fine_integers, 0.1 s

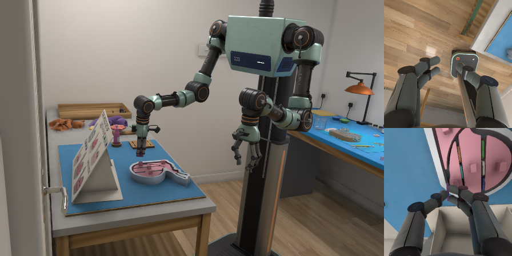R 515 -271 111, -4 -12 -99, 49 86 -12, 0, tips 0 -9 145, 12 9 146, -12 8 147. L 444 281 235, 0 0 -100, 0 -100 0, 30, tips 0 24 146, 12 -23 147, -12 -23 147. Base. Camera 1369 973 691, -66 -70 -29, -74 67 8
51480,-27147,11068,-8055,-30254,2010,0,0,-855,14532,1151,856,14610,-1151,759,14675,44396,28119,23513,-31411,3,29,3012,0,2426,14571,1151,-2295,14685,-1151,-2295,14684,0,0,0

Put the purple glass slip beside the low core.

53545,-24336,9965,-5729,-30589,2137,0,0,228,14059,1152,76,14258,-1151,-71,14334,44387,28141,23501,-31420,2,16,2958,0,2489,14618,1151,-2256,14695,-1152,-2256,14695,1,-4,-2
